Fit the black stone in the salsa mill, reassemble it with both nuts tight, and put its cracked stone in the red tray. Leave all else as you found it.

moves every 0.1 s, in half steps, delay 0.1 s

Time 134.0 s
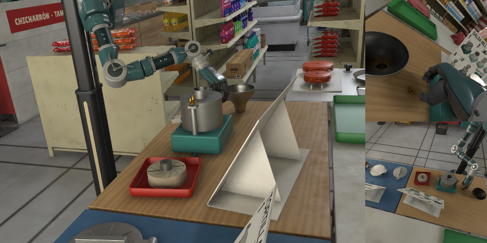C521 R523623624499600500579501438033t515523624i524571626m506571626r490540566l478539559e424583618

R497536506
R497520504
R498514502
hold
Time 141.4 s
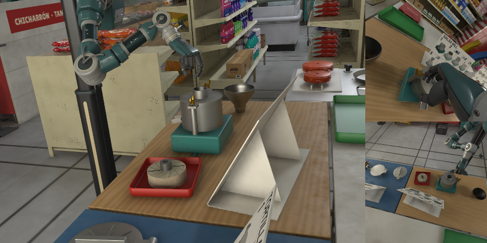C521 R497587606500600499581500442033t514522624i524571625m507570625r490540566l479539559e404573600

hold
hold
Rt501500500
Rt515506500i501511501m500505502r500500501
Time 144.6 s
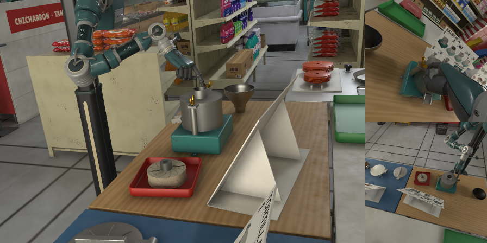C521 R492598606500600499581500441000t533578595i528613620m506540564r490537559l478537555e395574601

R514500535i501496501
R526500527i501496501
R533500518i502497501
R536498502
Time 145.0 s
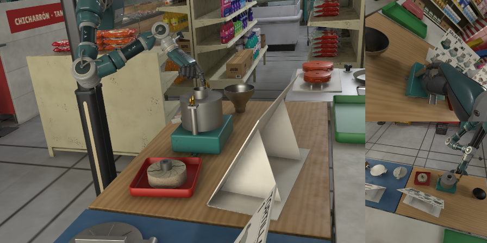C521 R496598612500600500581500441000t533578595i527607622m506540564r490537559l478537555e399577604

R533498487i502500500
R522498475i502502499
R512500468
R498500465
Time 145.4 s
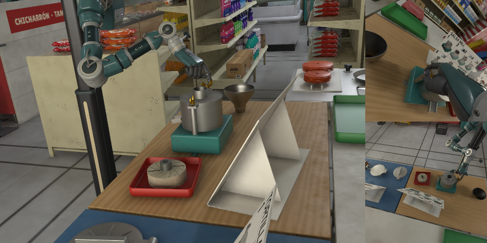C521 R502598609499600500581500442000t533578595i529604623m506540564r490537559l478537555e405577604

R485498467i500505498
R472498473i499505498
R462498483i499504499
R459500501i498502500
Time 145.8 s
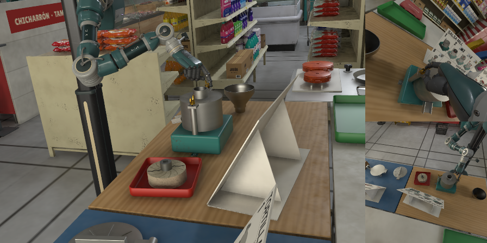C521 R499598602500600500581500442000t533578595i532611620m506540564r490537559l478537555e401574602

R461500516i497502500
R471500527
R483500538i497498501
R499500540
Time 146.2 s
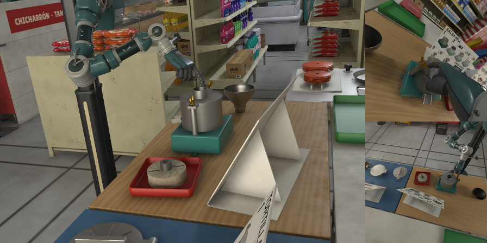C521 R492598606500600500581500441000t533578595i528616619m506540564r490537559l478537555e394574602

R512500537i500496502
R523500530i501495502e530506503
R533500520i502494503
R536500504i502496502
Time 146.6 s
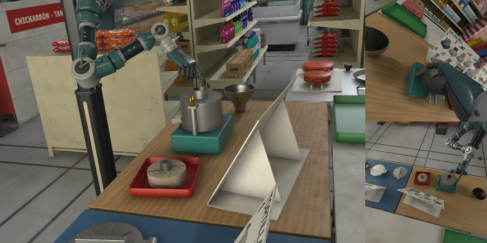C521 R495598612500600500581500441000t533578595i525610621m506540564r490537559l478537555e399577604

R534498490i503499501
R526498476i503499500
R516500468i504504498
R500498465i503506497
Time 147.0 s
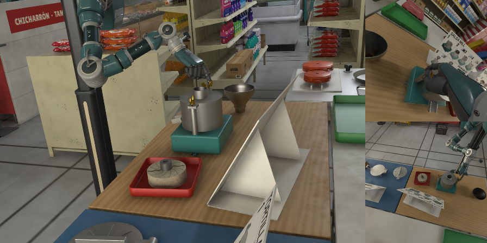C521 R502598609499600500581500442000t533578595i528603624m506540564r490537559l478537555e405577604

R486498465
R474498471i500505498
R464500484i499503499
R460500499i498501500
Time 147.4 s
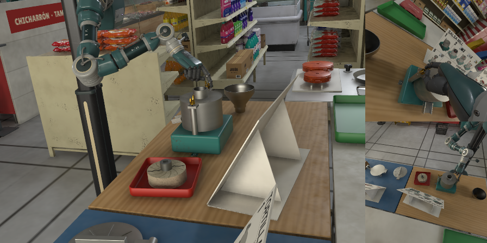C521 R499598603500600500581500442000t533578595i533611620m506540564r490537559l478537555e402574601

R461500512
R469500525i497498501
R481500537i496497502
R495500542i497496502
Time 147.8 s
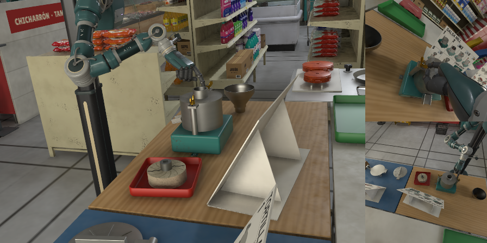C521 R492598605500600500581500441000t533578595i530614619m506540564r490537559l478537555e394574602

R510500538i499495502
R523500530i501495502
R531498520i501496502
R535498506
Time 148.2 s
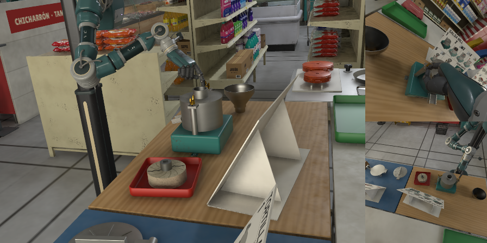C521 R495599612500600500581500441000t533578595i526609622m506540564r490537559l478537555e399577604

R534500492i503499500
R526500480i503502499
R517500470i504504498
R504498464i502506497
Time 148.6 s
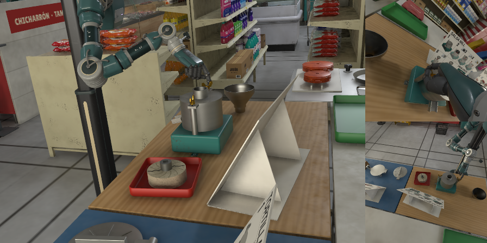C521 R502599609499600500581500442000t533578595i528603624m506540564r490537559l478537555e405577605

R490498464i501507497
R474498471
R465498482
R460500497i498501500
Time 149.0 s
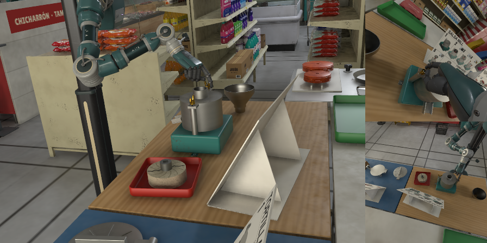C521 R499599603500600500581500442000t533578595i532611620m506540564r490537559l478537555e402575602

R461500512i497500500e463492494
R469500525i497500501
R480500535i497499501
R493500539i498497502
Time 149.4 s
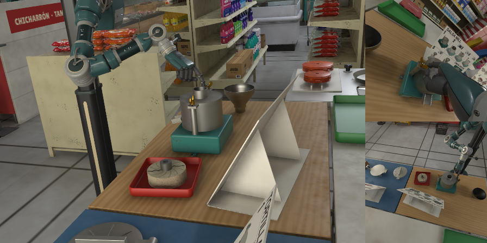C521 R492599605500600499581500441000t533578595i529616619m506540564r490537559l478537555e395574601

R506500538i500494503
R521500532i501493503
R530500523i501493502
R535498510
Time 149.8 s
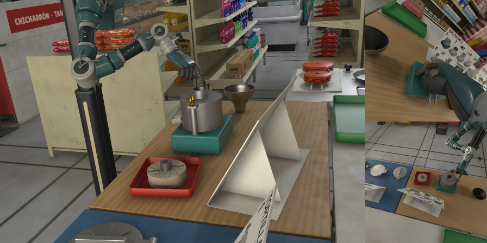C521 R495599612500600500581500441000t533578595i526609622m506540564r490537559l478537555e398576604

R536498494i503499500
R528500480i504502499
R519500471i504504499
R506498465
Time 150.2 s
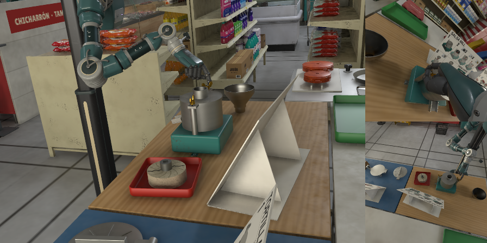C521 R502599610499600500581500441000t533578595i529603623m506540564r490537559l478537555e405577605

R492498464i501506498
R476498472i500505498
R465498480i499505498
R460500495
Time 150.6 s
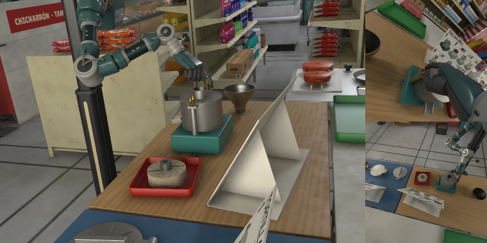C521 R500599603500600500581500442000t533578595i532611621m506540564r490537559l478537555e402575602

R460500507i497500501
R468500521i497499501
R478500533i496497502
R490500535
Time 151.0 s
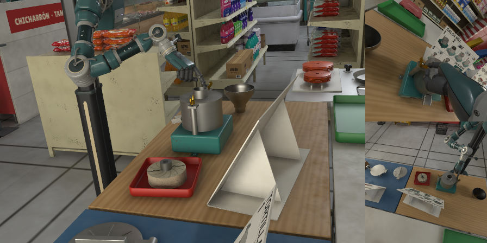C521 R492599605500600499581500441000t533578595i529617618m506540564r490537559l478537555e394575602

R499500532i499495502
R505500527i501492503
R506500523i502492504
R505500519i504489504
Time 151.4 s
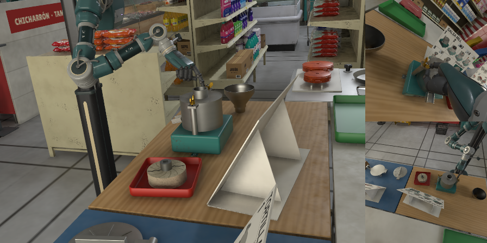C521 R493599608500600499580500440000t533578595i522618618m506540564r490537559l478537555e396576604

Ri506490504
Ri507487505
Ri508489504
Ri509488504
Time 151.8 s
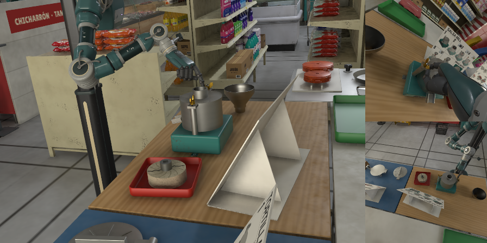C521 R493599609500600499579500439000t533578595i521615619m506540564r490537559l478537555e397577604

Ri510487504
Ri510488504
R494502511i510488504
R491500505i510487504
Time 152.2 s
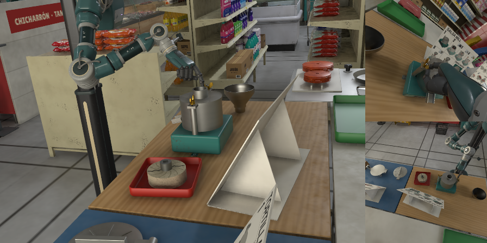C521 R493599609500600499579499439000t533578595i524612620m506540564r490537559l478537555e397577604

R490498498
R493492495i509486504e485482481
R496480497i507487504
R497466504i505489503
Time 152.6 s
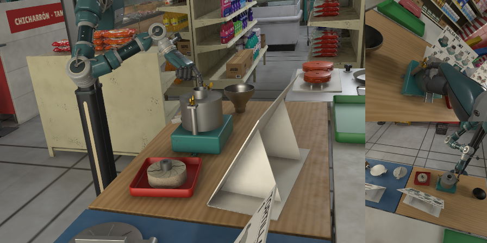C521 R492598606500600500580500440000t533578595i531606622m506540564r490537559l478537555e395575603

R499454506i505493502
R500452502i504494501
R496462477500500500500i498508498
R488474451500504500500i495511497
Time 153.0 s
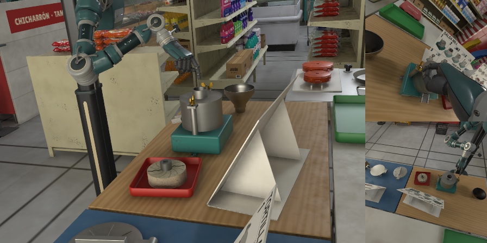C521 R492589606500600500581500441000t533578595i536596625m506540564r490537559l478537555e398573600

R482484428500508500500i495511497
R479492411500510498500i496507498
R476500405500512500500
R476504405500512500500
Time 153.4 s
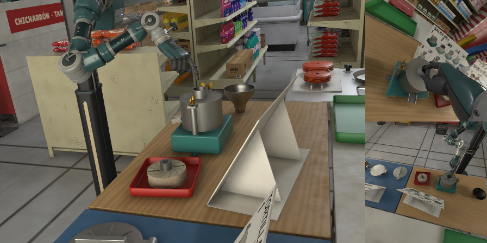C521 R488586589500600500577500436000t533578595i530609622m506540564r490537559l478537555e392568597

R477506407500512500500
R478508413498512500500
R481506432498508500500
R486504453498504500500
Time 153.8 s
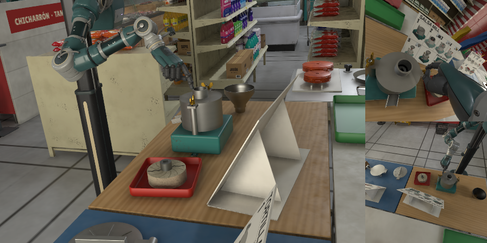C521 R483588569500600500571500430000t533578595i529610621m506540564r490537559l478537555e387566596

R492502476
hold
hold
hold
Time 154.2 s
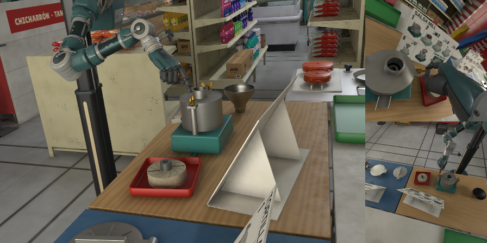C521 R482589564500600500570500429000t533578595i529610621m506540564r490537559l478537555e386566596

R511508496
R522518488
R522524488
R514526492
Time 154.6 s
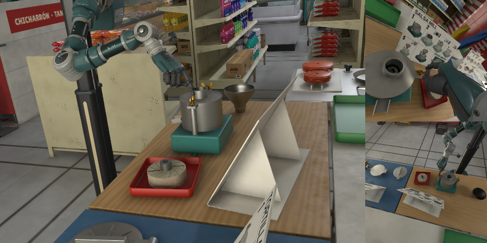C521 R485591562500600500570500429000t533578595i529610621m506540564r490537559l478537555e388566595

R504528499e502504502
R500526502e495504503
R490516498
R482504497
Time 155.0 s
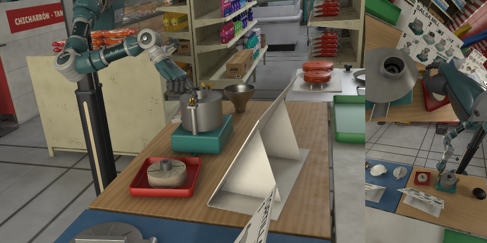C521 R486597561500600500570500429000t533578595i529610621m506540564r490537559l478537555e389567595

R472498499
R466498508
R466498521i498498501
R475500530i498496501
